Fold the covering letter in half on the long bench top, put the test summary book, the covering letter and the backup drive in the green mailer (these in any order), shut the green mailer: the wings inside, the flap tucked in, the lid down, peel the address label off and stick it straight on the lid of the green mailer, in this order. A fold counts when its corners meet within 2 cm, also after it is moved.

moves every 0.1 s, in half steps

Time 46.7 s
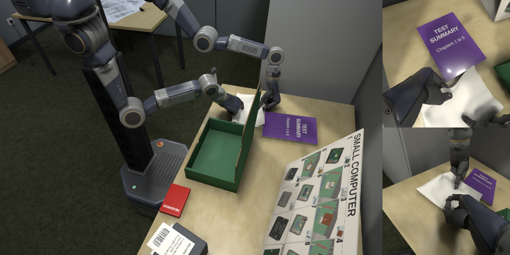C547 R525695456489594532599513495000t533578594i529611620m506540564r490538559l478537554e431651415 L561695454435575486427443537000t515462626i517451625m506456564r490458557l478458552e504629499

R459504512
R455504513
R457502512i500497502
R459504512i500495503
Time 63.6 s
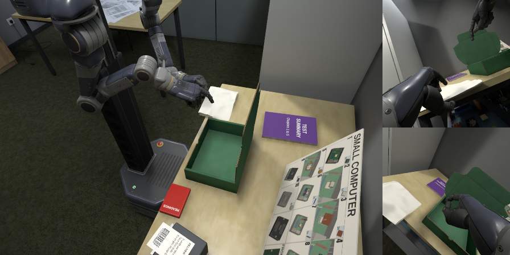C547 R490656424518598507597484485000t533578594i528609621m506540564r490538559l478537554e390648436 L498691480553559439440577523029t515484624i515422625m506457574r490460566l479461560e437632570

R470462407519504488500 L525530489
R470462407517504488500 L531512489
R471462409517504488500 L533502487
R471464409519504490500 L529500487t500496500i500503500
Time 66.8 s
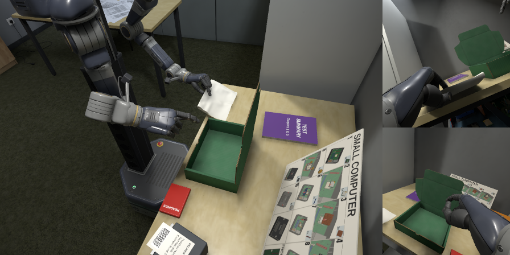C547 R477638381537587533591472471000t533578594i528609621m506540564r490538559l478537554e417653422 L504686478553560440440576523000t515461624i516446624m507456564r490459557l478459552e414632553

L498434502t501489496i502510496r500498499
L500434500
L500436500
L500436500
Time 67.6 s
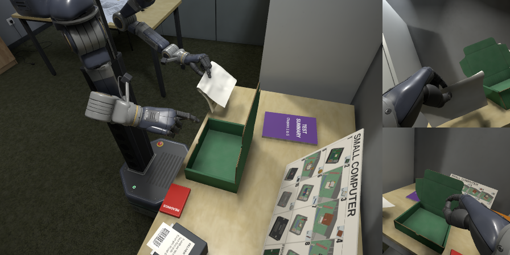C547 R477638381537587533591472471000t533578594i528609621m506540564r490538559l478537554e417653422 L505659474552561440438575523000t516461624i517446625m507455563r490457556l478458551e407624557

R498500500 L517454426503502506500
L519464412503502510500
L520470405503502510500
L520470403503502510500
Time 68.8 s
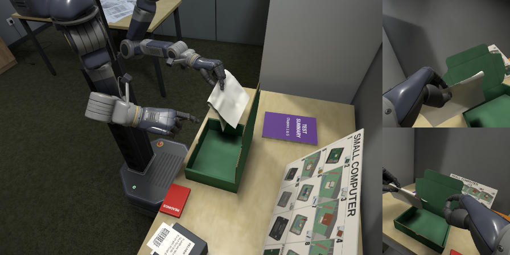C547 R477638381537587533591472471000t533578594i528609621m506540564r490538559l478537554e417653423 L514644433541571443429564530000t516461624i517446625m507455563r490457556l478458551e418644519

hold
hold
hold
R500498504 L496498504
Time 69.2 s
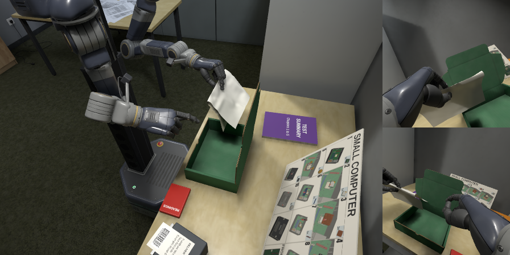C547 R477638381537587533591472471000t533578594i528609621m506540564r490538559l478537554e417653423 L514644433541571443429564530000t516461624i517446625m507455563r490457556l478458551e418644519

hold
hold
hold
hold
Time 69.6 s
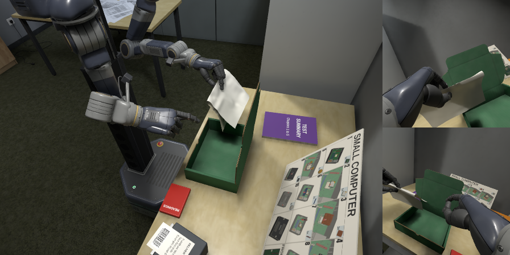C547 R477638381537587533591472471000t533578594i528609621m506540564r490538559l478537554e416653423 L514644433541571443429564530000t516461624i517446625m507455563r490457556l478458551e417644519

B500497500
B500487500
B500472499
B500459499
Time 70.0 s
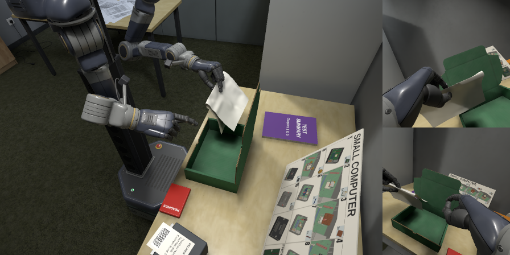C547 R475637375537587532592472471000t533578594i528609621m506540564r490538559l478537554e414653417 L512644427540571442429564529000t516461624i517446625m507455563r490457556l478458551e415644514

B500451498
L495500490 B500449498
B500453499
B500462499
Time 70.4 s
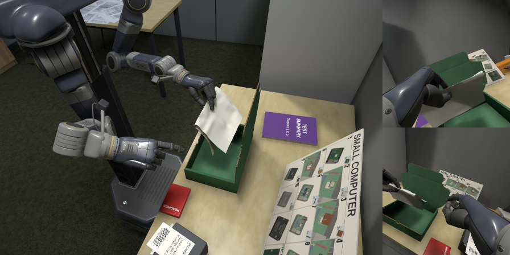C547 R465638352537587533591472470000t533578594i528609621m506540564r490538559l478537554e406653398 L502644404540571443430564530000t516461624i517446625m507455563r490457556l478458551e407644494

B500475499
B500490500
hold
hold
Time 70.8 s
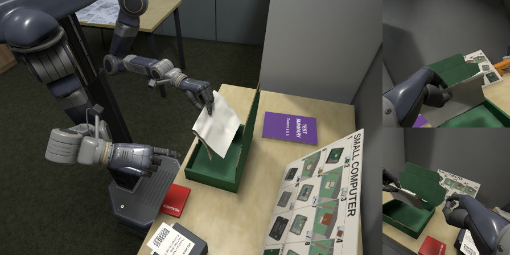C547 R464638349537587533591472470000t533578594i528609621m506540564r490538559l478537554e403653392 L501644401540571442429564530000t516461624i517446625m507455563r490457556l478458551e405644489

hold
hold
hold
hold
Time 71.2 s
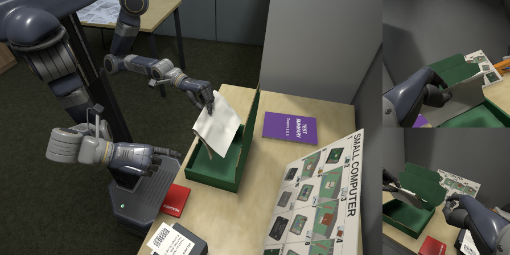C547 R464638349537587532591472470000t533578594i528609621m506540564r490538559l478537554e403653392 L501644401540571442429564530000t516461624i517446625m507455563r490457556l478458551e405644489

hold
hold
L512520497
L523540488
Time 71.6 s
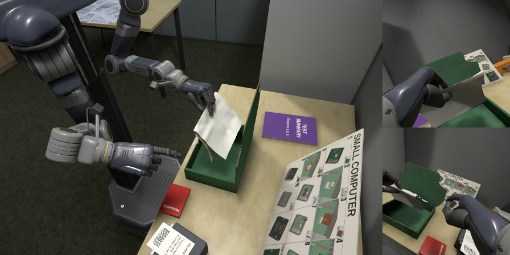C547 R464638350537587532591472470000t533578594i528609621m506540564r490538559l478537554e403653392 L503647401540571442429564530000t516461624i517446625m507455563r490457556l478458551e406644488

L530552481
L532556481
L530554483
L529548487
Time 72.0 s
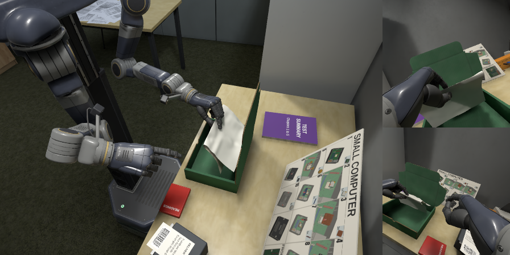C547 R464638350537587532591472470000t533578594i528609621m506540564r490538559l478537554e403653392 L509658396540571442429564530000t516461624i517446625m507455563r490457556l478458551e413647486

L527544489498498498500
L525540491
L516536494
L502534500502500502500
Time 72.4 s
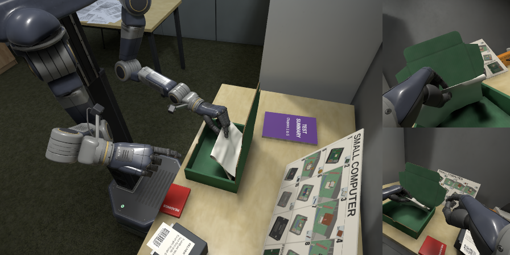C547 R464638350537587532591472470000t533578594i528609621m506540564r490538559l478537554e403653392 L514667394541570442430565529000t516461624i517446625m507455563r490457556l478458551e417649483

L485532508502500504500
L473528513503500508500
L469528511505500512500
L475532513506500516500
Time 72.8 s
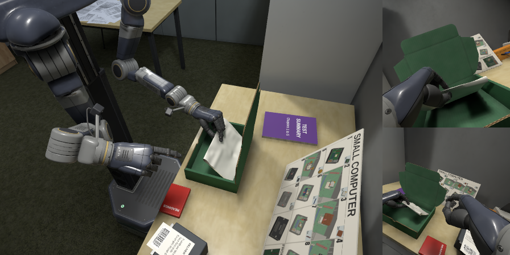C547 R464638350537587532591472470000t533578594i528609621m506540564r490538559l478537554e403653392 L510674396537574444426560531000t516461624i517446625m507455563r490457556l478458551e414648484

L481534510508500517500
L485534508508500519500
L489534507508500523500
L491536507511500525500
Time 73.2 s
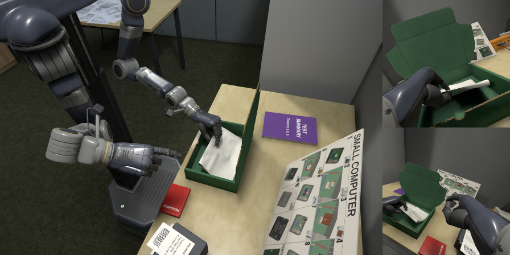C547 R464638350537587532591472470000t533578594i528609621m506540564r490538559l478537554e403653392 L506683398523583449417544534000t516461624i517446625m507455563r490457556l478458551e414648485

L492534505511500525500
L494530503511500525500
L496524502508500521500
L496516502506500517500
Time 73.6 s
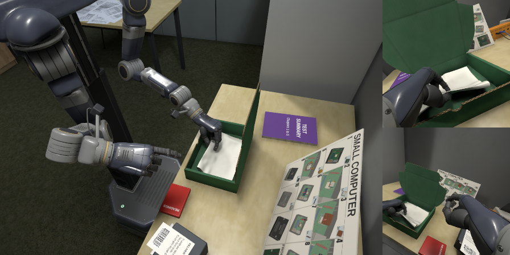C547 R464638350537587532591472470000t533578594i528609621m506540564r490538559l478537554e403653392 L504690398509589455411527537000t516461624i517446625m507455563r490457556l478458551e420650485

L496508502
hold
hold
hold
L500500502502500500500
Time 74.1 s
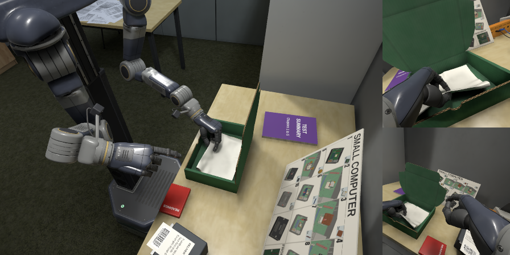C547 R464638350537587532591472470000t533578594i528609621m506540564r490538559l478537554e403653392 L504690398507590456410525537000t516461624i517446624m507455563r490457556l478458551e422650486

hold
Lt501491497i501508497m500500501r499500501l500500501
L498498502t500500499i500499499m500502503r500502503
Lt499509501i498490501m500502508r500502505l501501504
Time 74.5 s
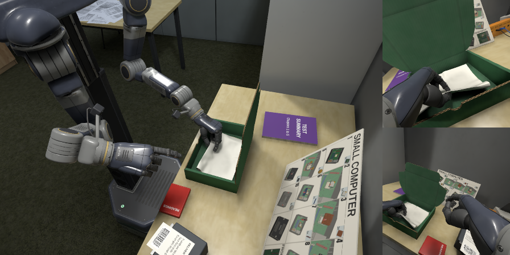C547 R464638350537587532591472470000t533578594i528609621m506540564r490538559l478537554e403653392 L504690398506590457410524537000t516461624i517446624m507455563r490457556l478458551e422650486

Lt499513501i498486501m500501509r500502508l501502505
Lt499513501i498487501r500501507
Lt500507500i499494500
Lm500500502r500500502l500500502
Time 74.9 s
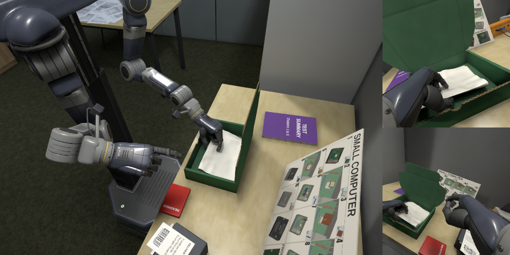C547 R464638350537587532591472470000t533578594i528609621m506540564r490538559l478537554e403653392 L504690398506590457410524537014t514474624i515433625m507457573r490460565l479460556e422650486

hold
L496494502500500504500l500500502
L490488505503500512500
L487480507506500517500
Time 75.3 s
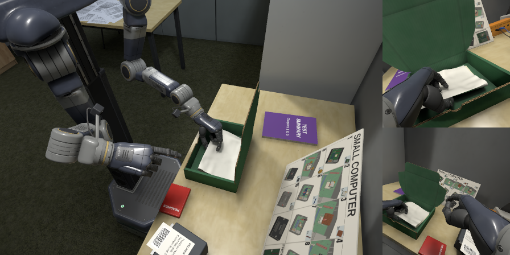C547 R464638350537587532591472470000t533578594i528609621m506540564r490538559l478537554e403653392 L503689399503591458409520537014t515474624i515433625m507457574r490460566l478460558e423651486

L485476510508500519500t500499500l500501501
L487464511505500514500
L493444513500500502500
L497430514497502492500
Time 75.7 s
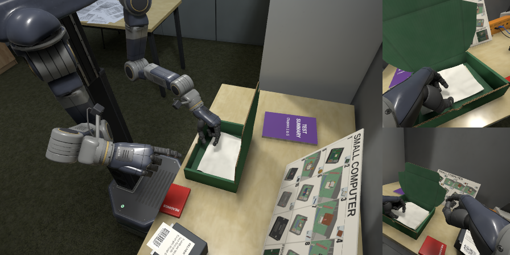C547 R464638350537587532591472470000t533578594i528609621m506540564r490538559l478537554e403653392 L501681401495592461408511538014t515473624i515433625m507457574r490460566l478461559e426651487

L500426520497502486500
L505426532494500481500
L511432547492498477500
L513442565491498471500
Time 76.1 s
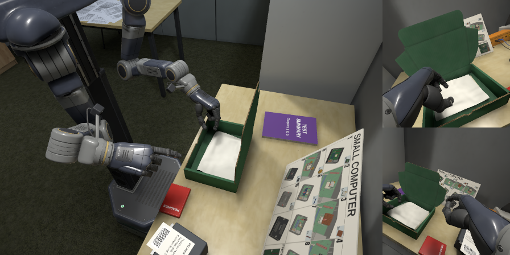C547 R464638350537587532591472470000t533578594i528609621m506540564r490538559l478537554e403653392 L502665407507590457410525537013t515473624i515433625m507457574r490460566l478461559e417649486

L515452583493496467500
L518460593492496465500
L520466596492496463500
L520468594494496462500
